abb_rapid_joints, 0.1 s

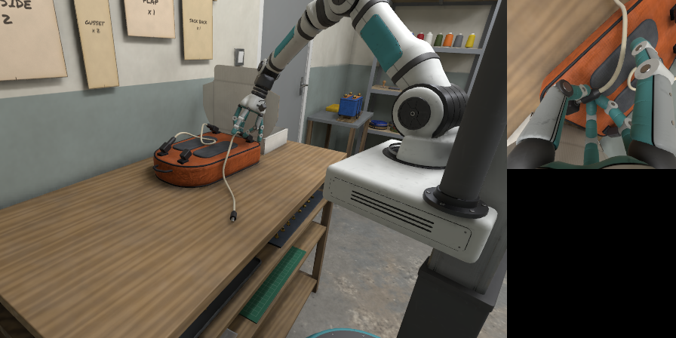R joints 12 41 87 30 54 -38, 684 -25 134, 12 38 -92, 98 10 17, 13, tips 0 -16 146, 89 -29 145, 8 11 145, -8 11 145, -87 -29 146. Torso joints 731. Base. Camera -123 715 452, 65 -65 -39, -69 -72 5
MoveAbsJ [11.7,40.8,86.6,29.7,53.9,-37.5], vmax, fine, tool0;
g_MoveTo 12.8;
Set_thumb [0.0,-15.9,145.8];
Set_index [88.8,-29.2,144.9];
Set_middle [8.5,10.9,144.9];
Set_ring [-8.0,10.8,145.2];
Set_little [-86.5,-29.5,146.3];
Set_torso [730.5];
Set_base [0.0,0.0,0.0];

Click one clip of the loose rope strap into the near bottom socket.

MoveAbsJ [12.1,41.3,86.5,30.6,53.9,-38.6], vmax, fine, tool0;
g_MoveTo 11.7;
Set_thumb [1.0,13.1,123.8];
Set_index [88.9,-29.3,144.9];
Set_middle [8.5,-11.1,132.9];
Set_ring [-12.0,-9.2,136.2];
Set_little [-89.7,-29.6,145.1];
Set_base [0.1,-0.2,0.0];
